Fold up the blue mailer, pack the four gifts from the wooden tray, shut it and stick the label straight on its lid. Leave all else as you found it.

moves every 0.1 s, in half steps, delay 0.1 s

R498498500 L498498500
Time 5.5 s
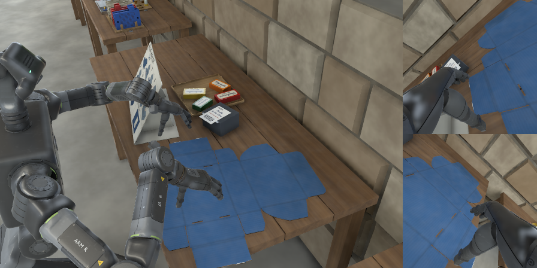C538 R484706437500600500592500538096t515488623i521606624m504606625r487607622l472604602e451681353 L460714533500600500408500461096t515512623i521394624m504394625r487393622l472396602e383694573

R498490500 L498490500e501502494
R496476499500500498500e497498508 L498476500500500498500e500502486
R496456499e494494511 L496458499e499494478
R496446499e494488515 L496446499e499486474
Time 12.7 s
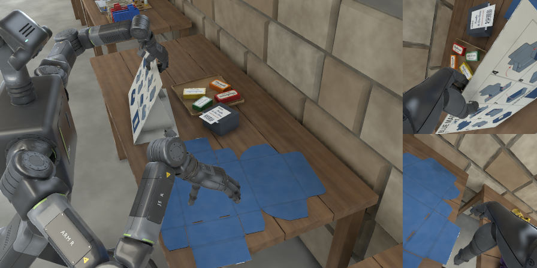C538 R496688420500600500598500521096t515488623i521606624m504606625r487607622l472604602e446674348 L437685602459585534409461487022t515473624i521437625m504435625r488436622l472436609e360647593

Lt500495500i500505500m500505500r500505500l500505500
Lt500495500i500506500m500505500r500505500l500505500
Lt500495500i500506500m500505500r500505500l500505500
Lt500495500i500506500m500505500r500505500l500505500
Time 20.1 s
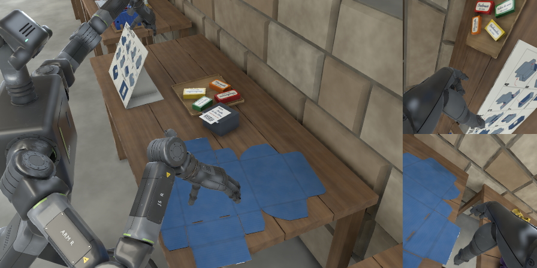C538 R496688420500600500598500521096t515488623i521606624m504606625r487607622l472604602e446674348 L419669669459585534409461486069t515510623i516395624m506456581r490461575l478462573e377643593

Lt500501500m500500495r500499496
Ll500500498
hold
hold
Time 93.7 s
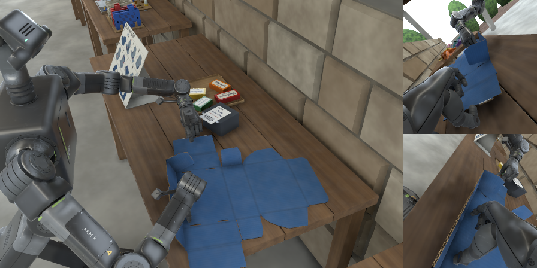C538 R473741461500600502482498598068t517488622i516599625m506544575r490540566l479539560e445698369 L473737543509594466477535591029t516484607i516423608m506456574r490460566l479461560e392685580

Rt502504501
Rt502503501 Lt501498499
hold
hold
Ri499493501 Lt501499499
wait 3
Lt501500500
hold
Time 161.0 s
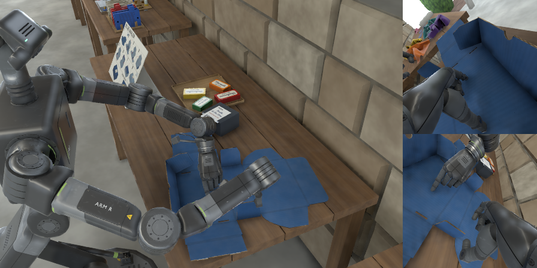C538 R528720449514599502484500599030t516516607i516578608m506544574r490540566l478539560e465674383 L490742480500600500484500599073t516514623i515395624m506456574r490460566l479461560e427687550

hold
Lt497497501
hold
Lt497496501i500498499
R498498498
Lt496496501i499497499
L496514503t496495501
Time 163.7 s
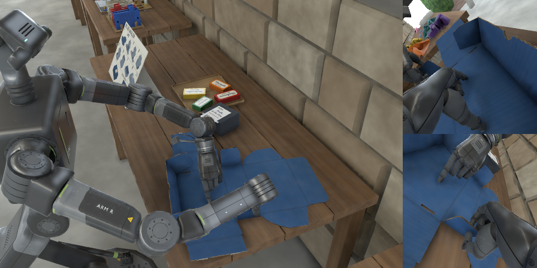C538 R528734449514599502483500599003t517532607i519556608m506544574r490540566l478539560e463680385 L489742481500600500484500599072t515513622i515394624m506456574r490460566l479461560e427687550

Rt501503498i501497498m500500499r500501499l500500499
Rt501509495i501494495m500500497r500500497l501500498
Rt502514493i502490492l501500497 Lt497495501i499500500
Rt502514492i502491493m500500497r500500497
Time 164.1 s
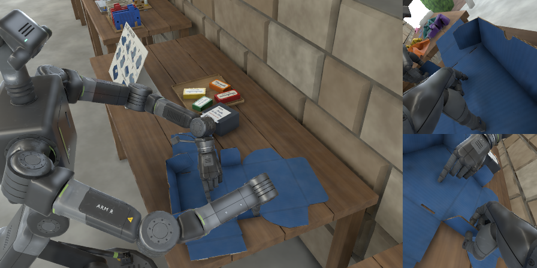C538 R528734449514599502483500599000t518534606i520551606m506544573r490540565l479539559e463680385 L489742481500600500484500599072t515513622i515394624m506456574r490460566l479461560e427687550

Rt502515492i502490494m500500497r500500497l501500497
R494492499500500498500m500500497r500500497
R490488499501500496500m500500497r500500497l500501498
R484486496501500494500i502489493m500500497r500500497l500500498
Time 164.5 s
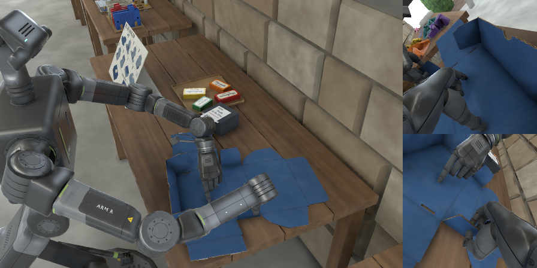C538 R527733449514599502483500599000t518535606i520549605m506545570r491540561l479539555e463680385 L489742481500600500484500599073t515513622i515394624m506456574r490460566l479461560e427687550

R482484496501500492500m500500497l500500498
R478484495501500492500m500500497r500501498l500501498 Li501500500
R474484495503500490500
R472486496503500490500
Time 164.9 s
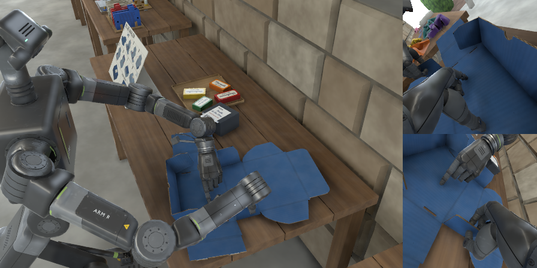C538 R524731448519598503483501598000t518535607i520549606m506546567r491540558l479540553e461681379 L489742480500600500484500599073t515513622i516394624m506456574r490460566l479461560e427687550

R470488496503502490500t502516490m500500498r499501499l500501499 Li499500500
R466490498501500490500e483500459 Lt497494500i498500499
R462494497501500490500 Li497500499
R462500497503500490500r500501499l500501499 Li496500499
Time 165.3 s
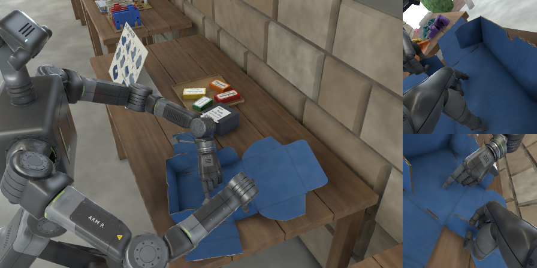C538 R520729447527596504483501599000t517535607i520549606m506548566r490541557l478541551e457682370 L489742480500600500484500599073t515513622i518394624m506456574r490460566l479461560e427687550

R462504497503500490500 Lt495494501
R462508497501500490500 Li496501499
R460512497501498490500 Lt497494501
R460514497501498492500 Lt499494501i496500499
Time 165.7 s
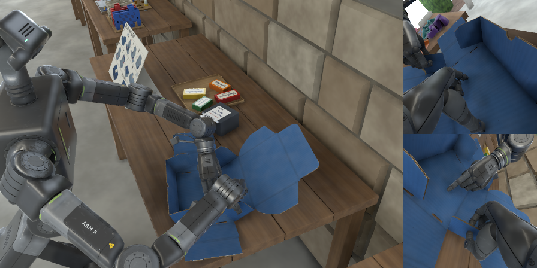C538 R514728446536593505484501599000t515535607i520549606m506548565r490542556l478542551e453683363 L489742480500600500485500599073t514513622i516395624m506456574r490460566l479461560e427687550

R460518497503500492500 Lt499494501i496500499
R464520497503500492500
R464522497503498490500
R464524497501498490500 Li496500499
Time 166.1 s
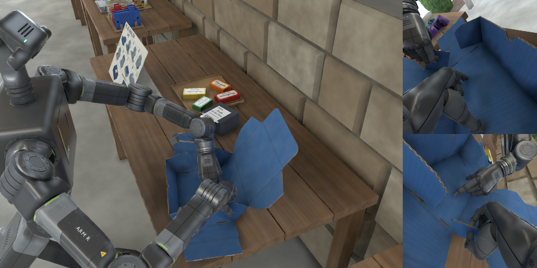C538 R507729445543590507484500599000t514534607i520548606m506548565r490542556l478542551e448684357 L489742480500600500485500599072t514513622i516395624m506456574r490460566l479461560e427687550

R466526498501500492500
R472524498503500494500 Li496499498
R478524499503500496500
R484520500503500496500 Lt500495501i497498498
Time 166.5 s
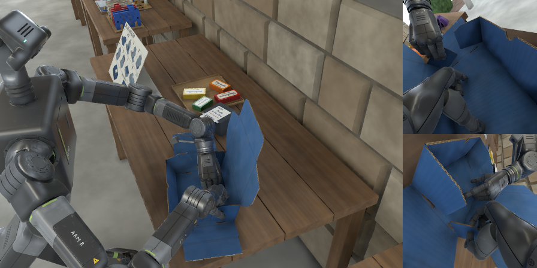C538 R502731444550586508484501599000t514534607i520548606m506549565r490542556l478542551e443685353 L489742480500600500485500599072t514513622i515395624m506456574r490460566l479461560e427687550

R488518500 Li497498498
R494514501t507517489i502491493r500501500
R496512501500498502500 Li497497498
R498510502 Lt500495501i497497498
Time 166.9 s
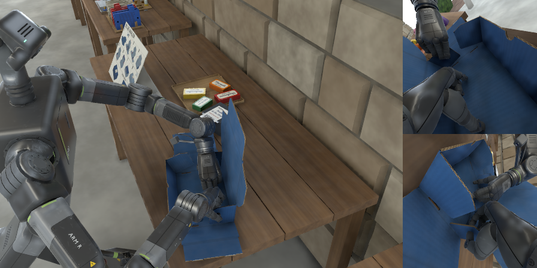C538 R500733444553585508484500599000t515534607i520548606m506549565r490542556l478542551e441686351 L489742480500600500485500599073t514513622i515394623m506456574r490460566l479461560e427687550

Li497497498
hold
Lt501495501i498497498
Li498496498
hold
hold
Li498497498
hold
hold
Li499497498
Li499497498
Lt501495501
hold
hold
Rt507517489i502492494
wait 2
Lt501496501
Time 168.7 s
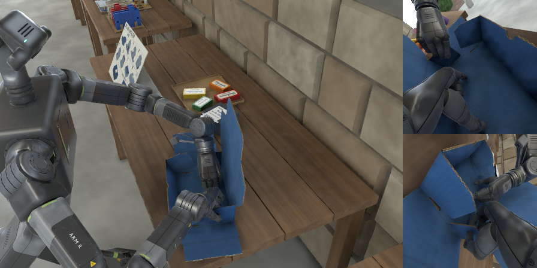C538 R500733444553584508483501599000t516534607i520548606m506549565r490543556l478542551e441686351 L489742480500600501485499599073t515512622i515393623m506456574r490460566l479461560e427687550

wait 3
Li499497498
R498510502 Li499497498
R494516499 Li499497498
R488524498 Li499497498
R490522499
Lt502495501
